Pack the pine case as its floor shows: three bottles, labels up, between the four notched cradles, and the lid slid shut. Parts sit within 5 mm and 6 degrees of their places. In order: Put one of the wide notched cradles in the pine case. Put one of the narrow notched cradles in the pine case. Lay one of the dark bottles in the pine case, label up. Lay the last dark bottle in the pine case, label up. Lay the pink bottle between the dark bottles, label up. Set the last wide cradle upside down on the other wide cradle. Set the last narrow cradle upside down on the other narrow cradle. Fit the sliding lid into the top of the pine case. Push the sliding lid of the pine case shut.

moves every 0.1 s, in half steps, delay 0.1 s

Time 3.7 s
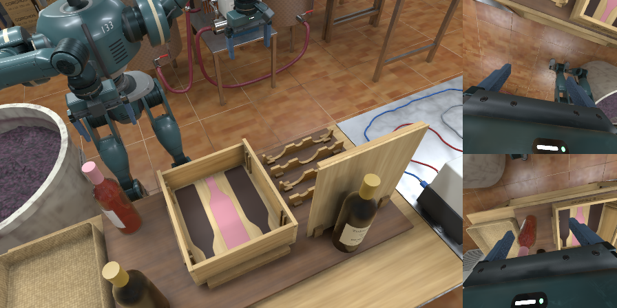C549 R408639394501600500590500544110e334595398 L501635468500600500410500456110e487588541

hold
R500494500 L500494500
R500480500e500482500 L500480500e500482500
R500464500e500464500 L500464500e500464500
R500454500e500454500 L500454500e500454500
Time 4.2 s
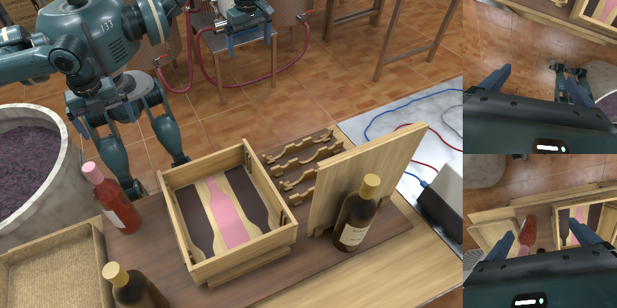C549 R408634394501600500590499544110e334591398 L501631468500600500410500456110e487584541

R500456500e500456500 L500454500e500454500
R500462500e500458498 L500462500e502458500
R500478500e500472498 L500478500e502474500
hold
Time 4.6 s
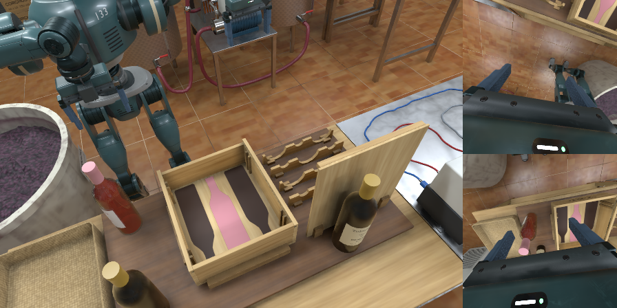C549 R408627394501600500590500544110e334582398 L501623468500600500410500456110e487576541

hold
hold
hold
hold
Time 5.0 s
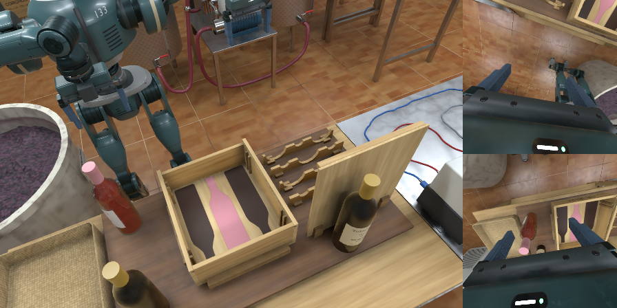C549 R408627394501600500590500544110e334583398 L501623468500600500410500456110e487576541

B501502500
B505506499
B511511498
B517517498
B522522497
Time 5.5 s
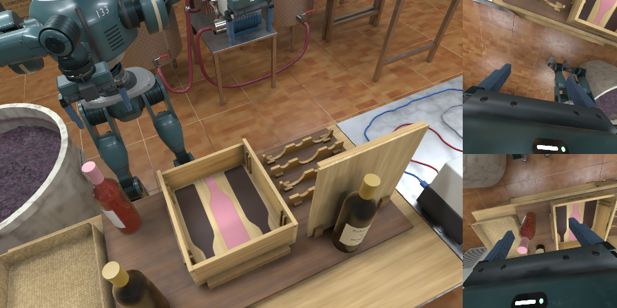C549 R412627393501600500590499543110e339583396 L505623466500600500410500457110e492576539

B527527497
B531531496
B533534496
B535536495
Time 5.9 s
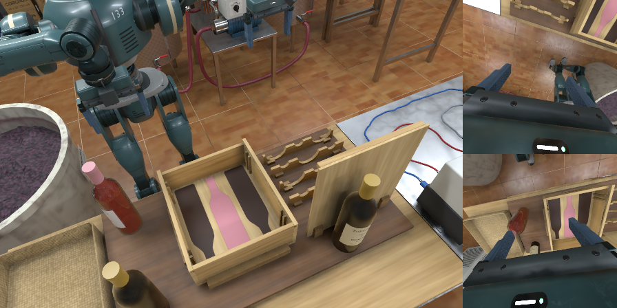C549 R426627387501600500591499542110e354583391 L520623459500600500409500458110e509576531

B536537495
B537538495
B535537495
B534535495
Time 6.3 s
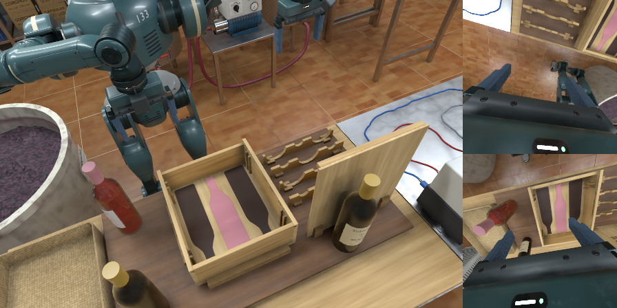C549 R445627379501600500591500541110e373583384 L540623450500600501409500459110e530576522

B532532496
B528528496
B523524497
B519519497
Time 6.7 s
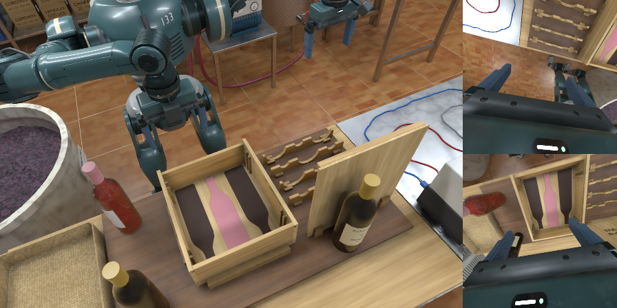C549 R461627372500600500592500540110e388583378 L557623441500600501408500460110e547576515

B514514498
B508508499
hold
hold
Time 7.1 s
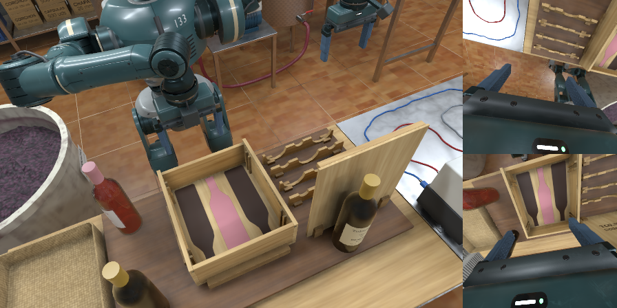C549 R467627369500600500592500539110e393583376 L564623438500600501408500460110e552576512

hold
hold
hold
hold
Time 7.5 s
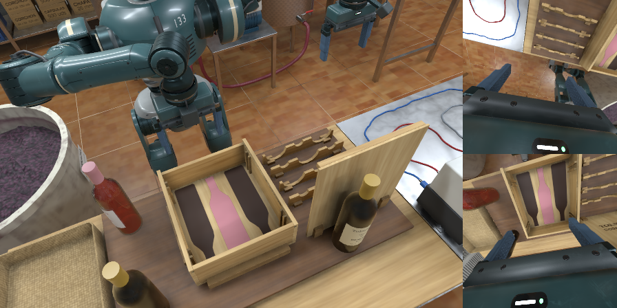C549 R467627369501600500592500539110e393583376 L563623439500600501408500460110e552576512

L500500502
L503504507500502500500
L508508513500506500500e500508512
L511512520500508502500e499512518
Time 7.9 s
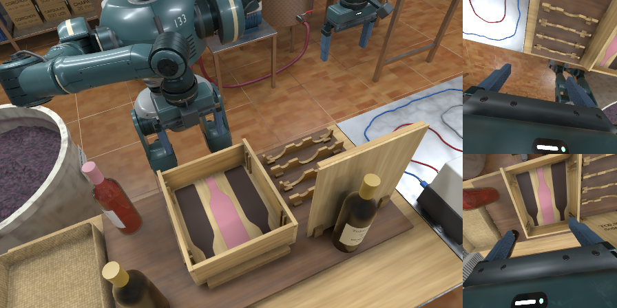C549 R467627369501600500592500539110e393583376 L564624440500600500407500462110e552577514

L512516524500510502500e500516522
L512520526500512502500e502524527
L511526528498516502500e501526529
L509532528497520504500e503534529
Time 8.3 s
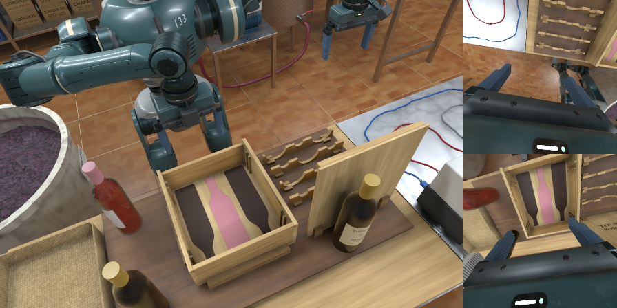C549 R467627369501600500592499539110e393583376 L567628445498600499404498470110e552582519

L506536527497524504500e506540527
L502542525499526504500e506546523
L497544518499530504500e507548519
L490548510497536506500e508548513
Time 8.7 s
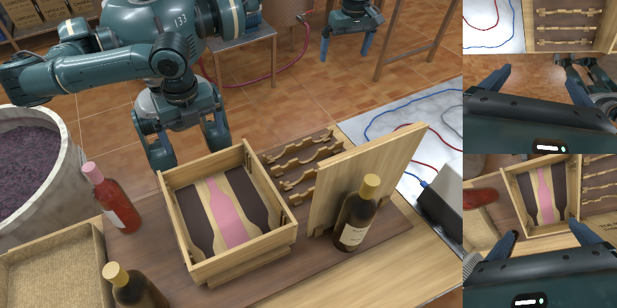C549 R467627369501600500592500539110e393583376 L567635450495600499401495486110e553589523

L485548504497540506500e511552508
L480548497497544506500e512552500
L476548488495548503500e513554492
L471544481496550501500e514550486
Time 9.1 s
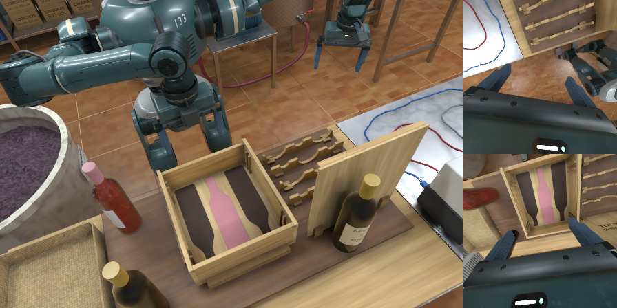C549 R467627369501600500592500539110e393583376 L564645450491600498402491517110e556599525

L468538474496550501500e516544478
L466532472496552499500e517536472
L467528468496552497500
L467522468497550495500
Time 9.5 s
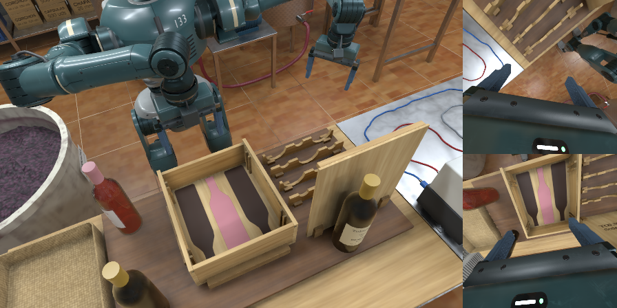C549 R467627369501600500592500539110e393583376 L556654444490600499418492556110e559610519

L469518470497548495500e514522468
Re500496500 L470512473497546493500e512510467
L474508473497542491500e512504467
L478504476497540491500e509502469
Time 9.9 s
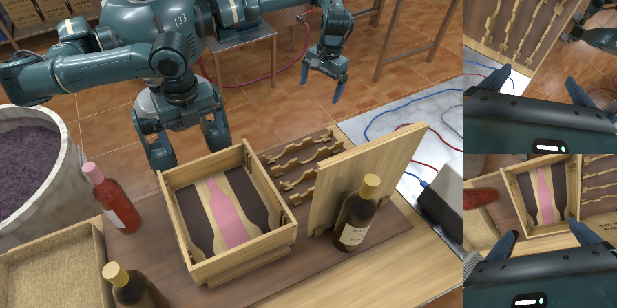C549 R467627369501600500592500539110e393582376 L551657439493600500437496577110e561613514

Re500498502 L481504481499534492500e507500473
L486504486501526494500e508500479
L490500488501520496500e507500483
L493500493500514498500e504498489
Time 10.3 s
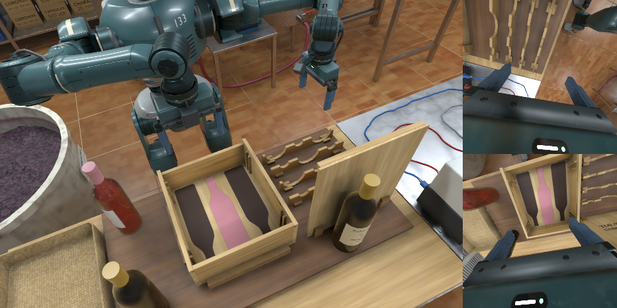C549 R467627369501600500592500539110e393582377 L547657435499600500458499591110e563614507

L497500495500508498500e503498494
hold
L498500500
hold
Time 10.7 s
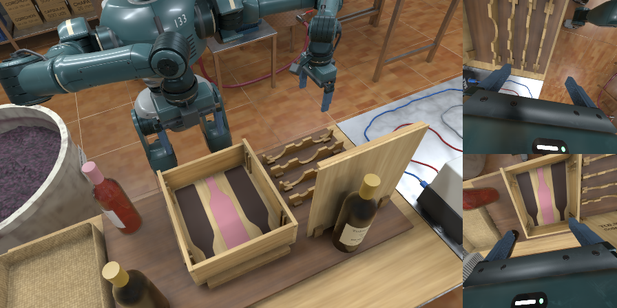C549 R467627369501600500592500539110e393582377 L546657434500600500461499592110e563613506

hold
R491498494500502500500 L500514500500500500460
R478496488498504500500 L500532500500500500460
R455492476496508499500 L500560500500500500460
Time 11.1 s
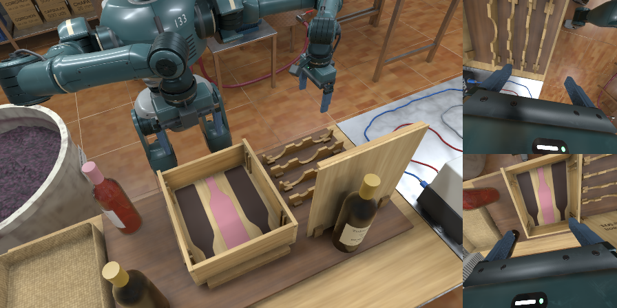C549 R465626368501600499592500538110e391582376 L546660434500600501461499592098e563614507

R437488467494512499500 L500582500498500500460
R418484458494518499500 L500596500498500500460
R407480452494520499500 L500602500500500500460
R401480449494520499500 L500602498500500500465
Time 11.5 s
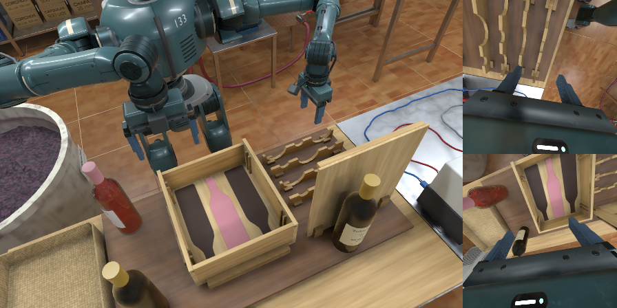C549 R449623360501600495596500528110e376582376 L546679434500600500461500592062e563617507

R401480449492520499500 L500596498
R401480449492520499500 L500572500
R403482451492518499500 L500544500
R412484455494516499500e438502518 L500522500
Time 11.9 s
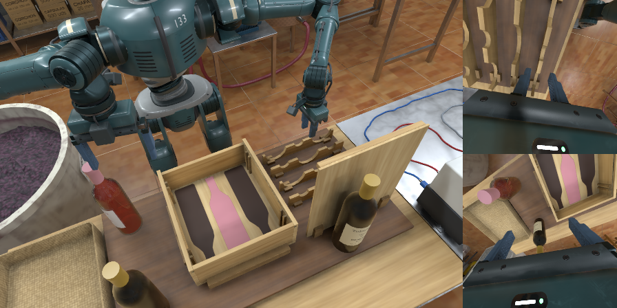C549 R431620351501600490599500515110e363583378 L546694434500600500461500592036e563620505

R425486461494514499500
R448488473496512501500
R468494484498508502500
R487498492
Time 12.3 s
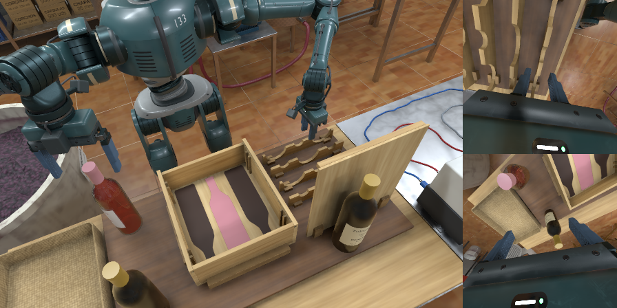C549 R416617344501599486600500505110e351584381 L546696434500600500461500592036e563621505

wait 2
R500500500
hold
L500504500
L500510500
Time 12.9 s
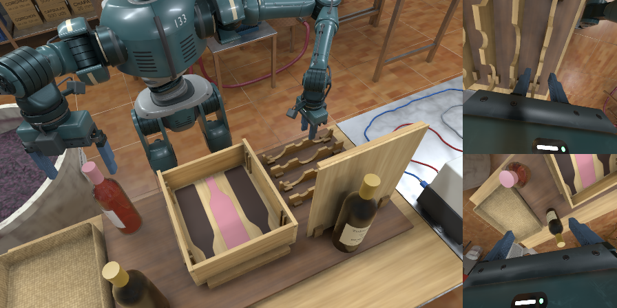C549 R416617343500599486600500505110e351584381 L546696434500600500461500592036e563621505

L498520500
L498526500
L498534500
L500538500
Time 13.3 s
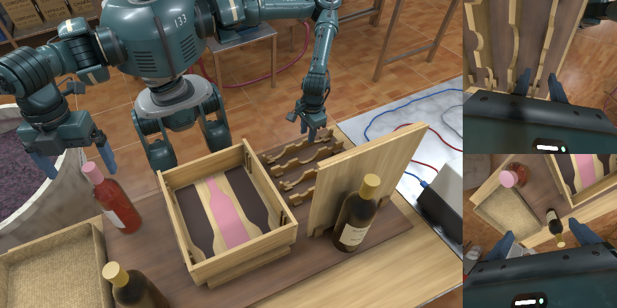C549 R416617343500599486600500505110e351584381 L546702434500600500461500592036e563622503

L500532498
L500522498
hold
hold
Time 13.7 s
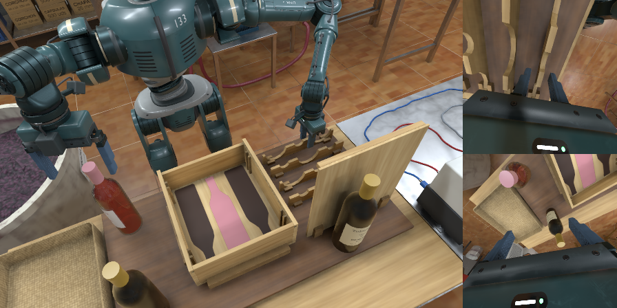C549 R416617343500599486600500505110e351584381 L546706434500600500461500592036e563624502

hold
L500500500500500500464
hold
hold
hold
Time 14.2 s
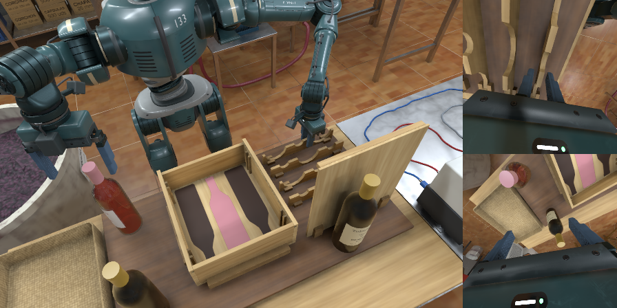C549 R416617343500599486600500505110e351584381 L546706434500600500461500592016e563624502

hold
hold
hold
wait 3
L500480500
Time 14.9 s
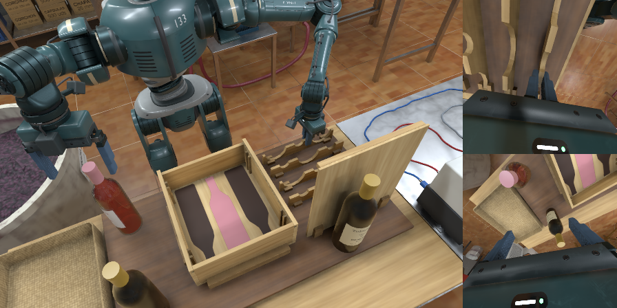C549 R416617343500599486600500505110e351584381 L546706434500600500461500592008e563624502

L500456502
L500424500
L498402500
L496392499
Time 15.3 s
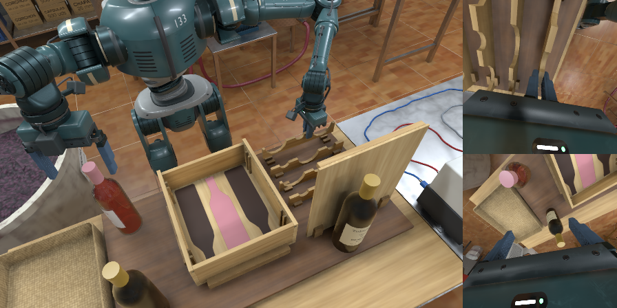C549 R416617343500599486600500505110e351584381 L546692434500600500461500592008e563620505

L489396496
L472416487e505486485
L453436478e508490467
L431460466500500502500
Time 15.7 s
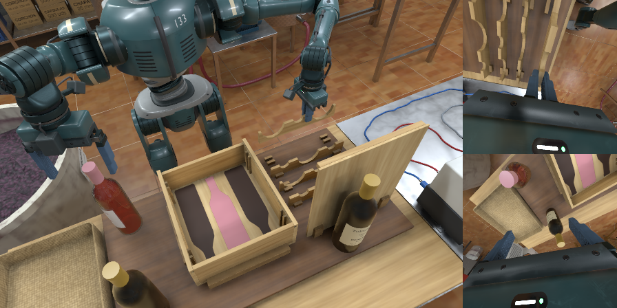C549 R416617343500599486600500505110e351584381 L540674431500600500461500592008e563617503

L414482459499500504500
L402498453499500504500
L395502450499500504500
L393504447497500504500
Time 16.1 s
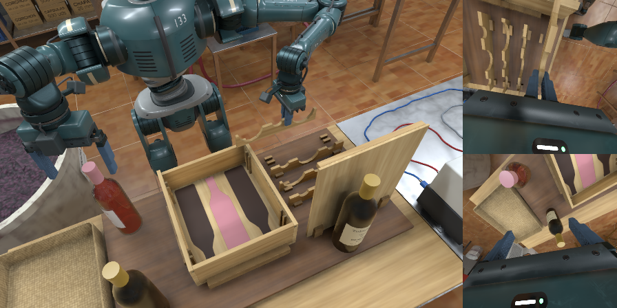C549 R416617343500599486600500505110e351584381 L520672422498600500461500592008e564620485

L393506447497500504500e482516391
L393506449497500506500
L393504449
L395504450497500504500
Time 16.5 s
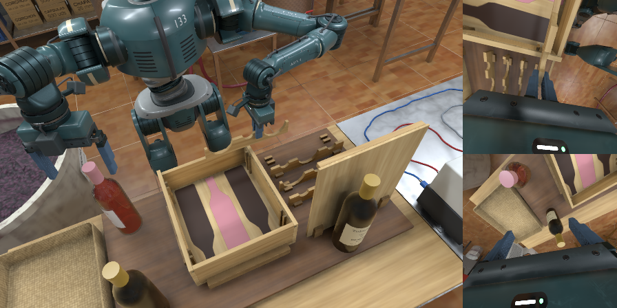C549 R416617343500599486600500505110e351584381 L498673412495600498461500592008e557624462

L395504448497500504500
L404504453
L416502459499500504500
L440502472
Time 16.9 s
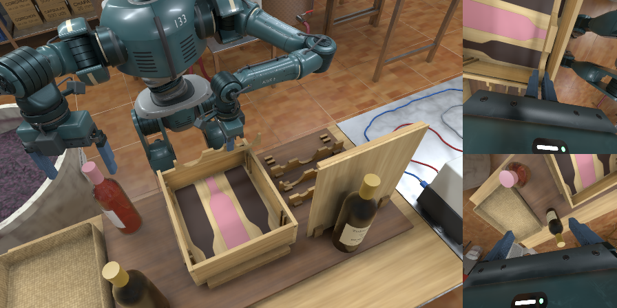C549 R416617343500599486600500505110e351584381 L477674402493600497461500592008e545627442

L465502482497500504500
L485500491
hold
L500500500
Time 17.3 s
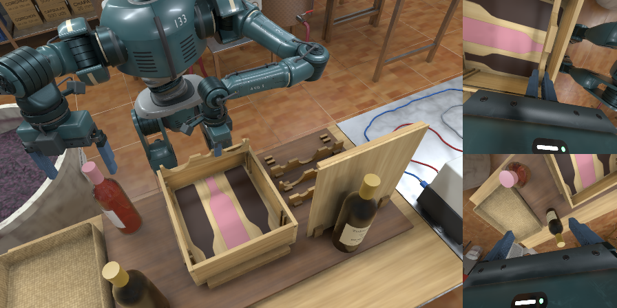C549 R416617343500599486600500505110e351584381 L472674400492600496461500592008e542628439

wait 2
L500500500
L498502502
L496504501
L496508501
L498516500502500498500
